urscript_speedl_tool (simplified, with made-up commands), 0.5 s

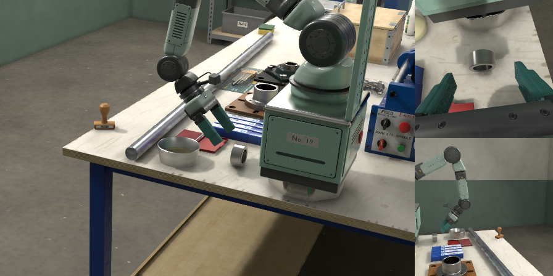R 89 698 1725, 65 72 -24, -35 0 -94, 94. Camera 1543, 3 38 92, 100 -7 0

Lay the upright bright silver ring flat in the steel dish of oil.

speedl(in_tool([-0.022, -0.007, 0.089, -0.04, 0.00, 0.04]), a=5)
rq_move(60)
